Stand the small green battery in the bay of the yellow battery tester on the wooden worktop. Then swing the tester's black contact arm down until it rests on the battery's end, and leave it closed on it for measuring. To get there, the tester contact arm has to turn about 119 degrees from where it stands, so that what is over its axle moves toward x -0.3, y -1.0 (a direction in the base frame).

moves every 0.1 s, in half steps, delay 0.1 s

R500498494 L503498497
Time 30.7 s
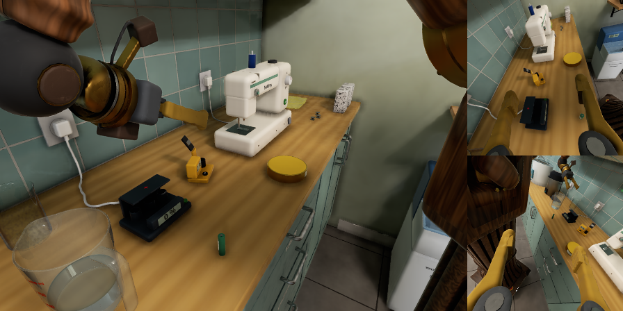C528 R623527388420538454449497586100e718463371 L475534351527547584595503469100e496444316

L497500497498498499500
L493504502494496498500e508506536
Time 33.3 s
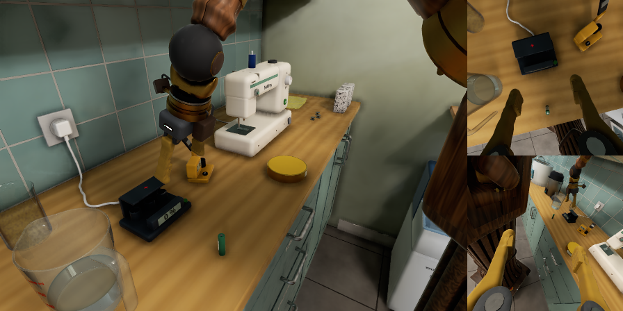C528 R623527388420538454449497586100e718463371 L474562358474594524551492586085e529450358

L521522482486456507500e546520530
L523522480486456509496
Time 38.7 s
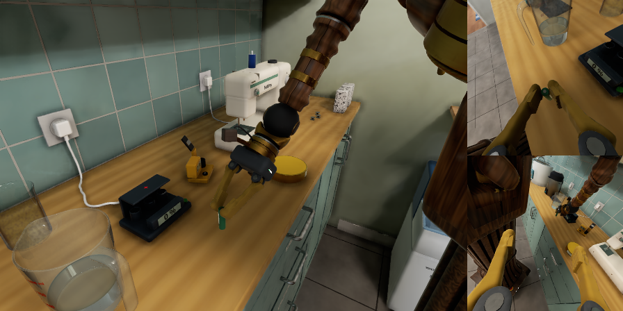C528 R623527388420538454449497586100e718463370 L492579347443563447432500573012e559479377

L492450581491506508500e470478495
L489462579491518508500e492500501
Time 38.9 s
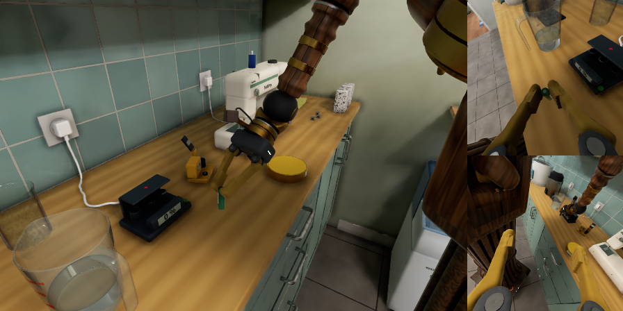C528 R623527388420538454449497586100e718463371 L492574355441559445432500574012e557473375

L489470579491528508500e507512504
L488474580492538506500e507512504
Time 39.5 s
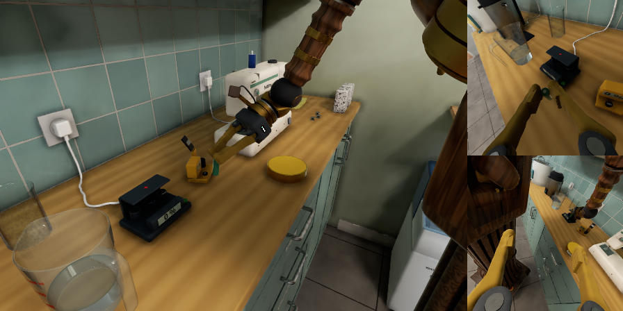C528 R623527388420538454449497586100e718463371 L488567377424553462458504591012e560470374

L485492572494548498500
L485494569494548498500
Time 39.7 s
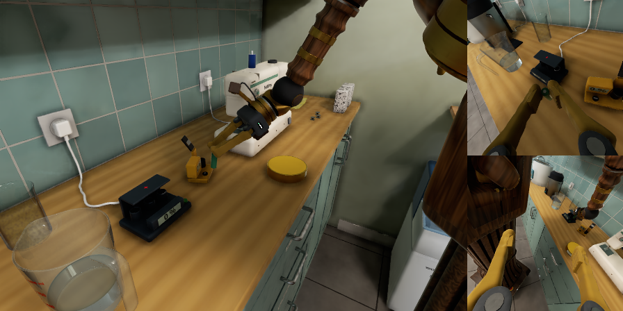C528 R623527388420538454449497586100e718463371 L487566383420552472471506595012e563471374

L483498568494548495500e481514507
L483502568494548495500e475514507
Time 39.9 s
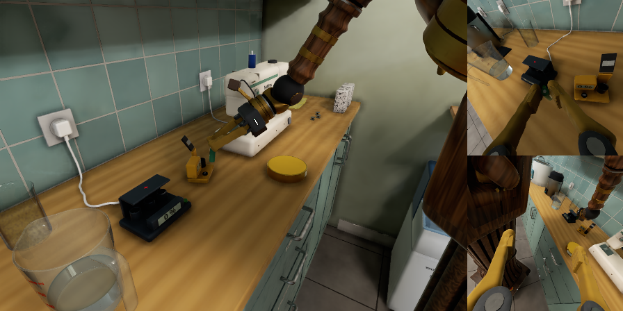C528 R623527388420538454449497586100e718463371 L485566390417553482485509598012e565471374

L483504568494548492500e469514508
L482506566494548492500e458512508
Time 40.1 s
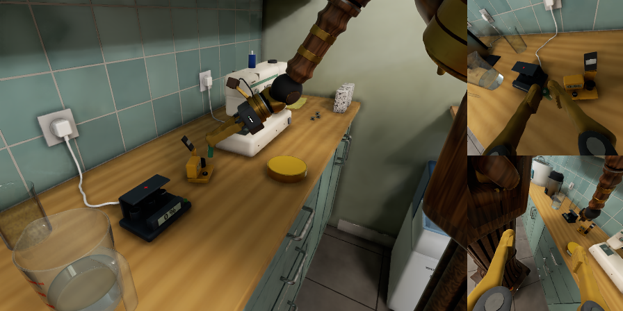C528 R623527388420538454449497586100e718463371 L483566396416554493499511599012e564471374

L482510566492548491500e450512509
L479514567492546491500e444520512
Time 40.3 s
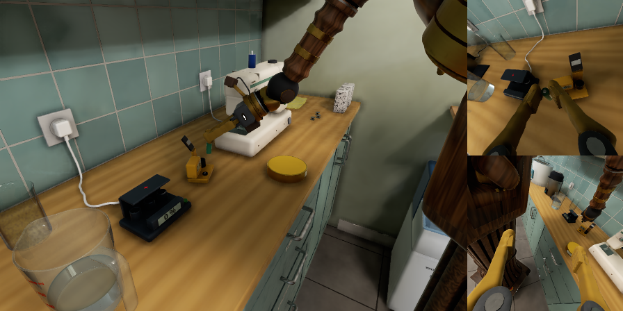C528 R623527388420538454449497586100e718463370 L482567401417556501509512599012e564471374

L476520564492546491500e438526512
L473528561491546492500e421528511
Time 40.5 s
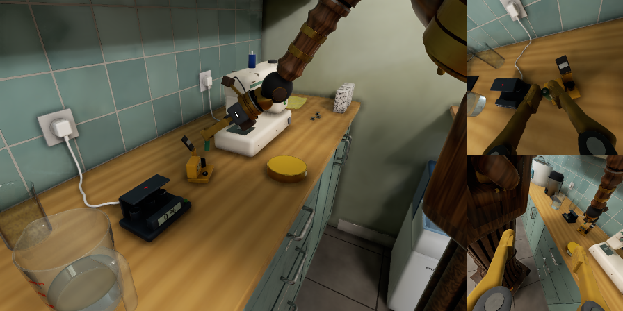C528 R623527388420538454449497586100e718463371 L480568409420559513526515595012e561471375

L471536557491542492500e413536511
L473542543492536493500
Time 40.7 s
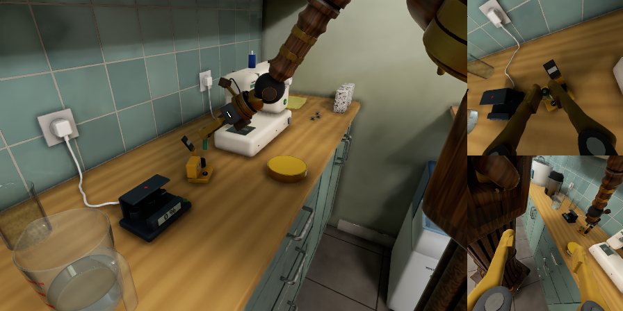C528 R623527388420538454449497586100e718463371 L478571415424562521539517590012e556472375

L478544528494528495500
L487540512497518497500e448550508
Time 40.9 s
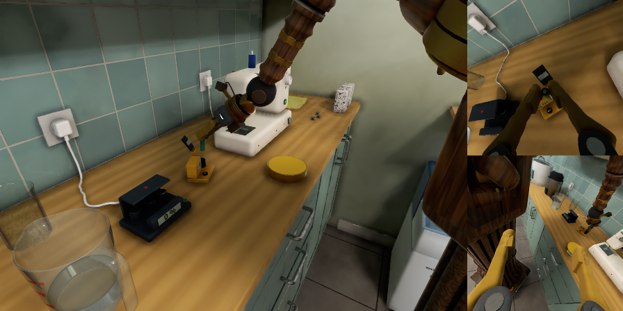C528 R622527388420538454449497586100e718463371 L475575420428564527549518585012e549474375

L490532502e462548507
L494522492
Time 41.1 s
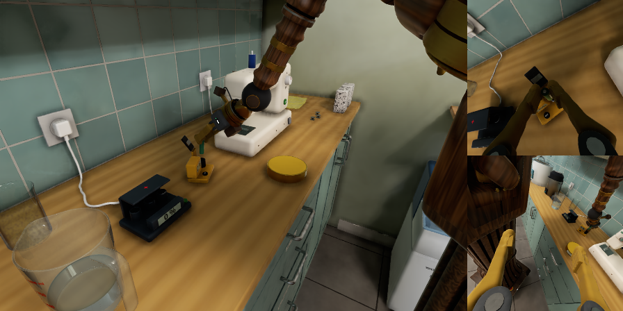C528 R623527388420538454449497586100e718463371 L474578422430565530553519583012e544476376

L496512489
L498504487
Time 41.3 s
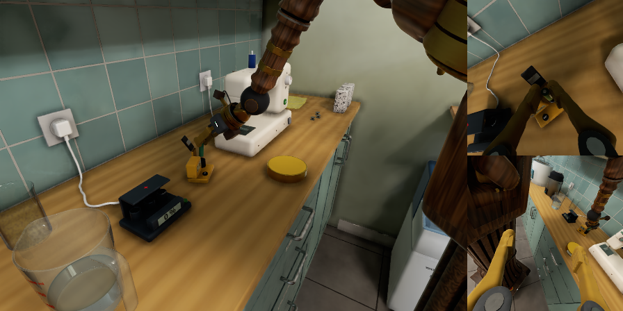C528 R623527388420538454449497586100e718463370 L474580422430565531554518582012e541477375

hold
hold
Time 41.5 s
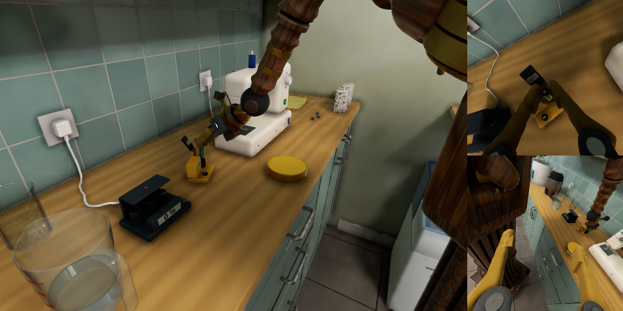C528 R623527388420538454449497586100e718463371 L474581422430565531554518582012e540478376

hold
hold
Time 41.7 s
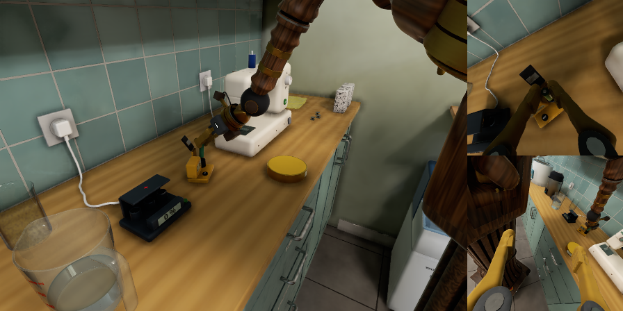C528 R623527388420538454449497586100e718463371 L474581422430565531554518582012e540478376

hold
L498496487
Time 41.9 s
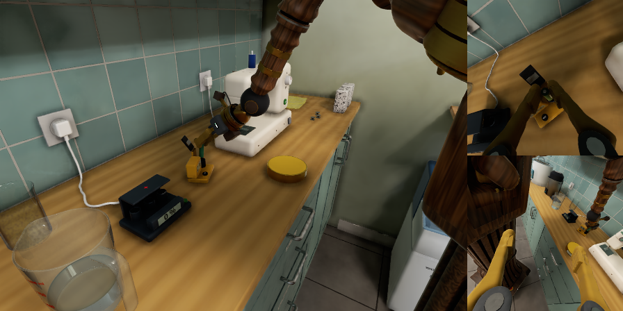C528 R623527388420538454449497586100e718463371 L474581422430565531554518582012e540478376

hold
hold
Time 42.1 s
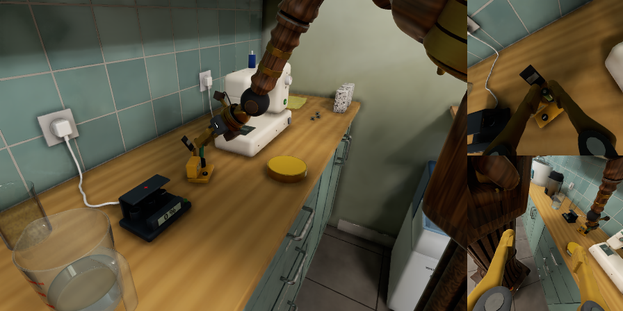C528 R623527388420538454449497586100e718463371 L474581422430565531554518582012e540478376

hold
hold
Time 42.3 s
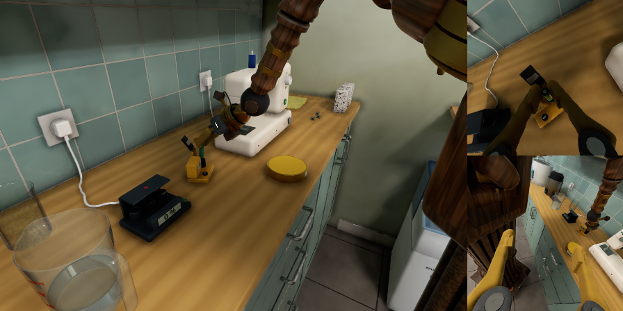C528 R623527388420538454449497586100e718463371 L474581422430565531554518582012e540478376

hold
L498502490502500504500
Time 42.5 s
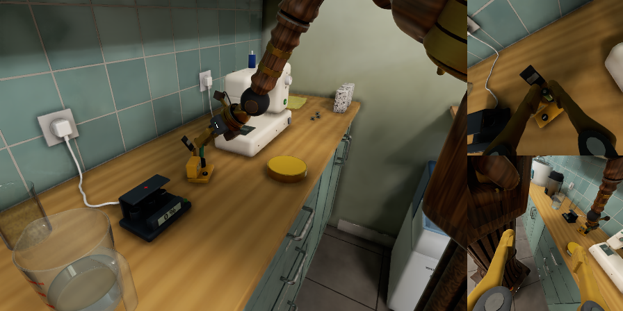C528 R623527388420538454449497586100e718463371 L474581422430565531554518582012e540478376

L499508492502502507500
L499514492502502507500
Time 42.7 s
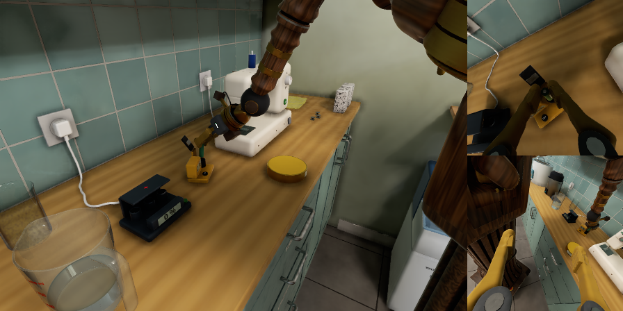C528 R623527388420538454449497586100e718463371 L474581423430564531554518582012e540478376

L498516490
L496518489
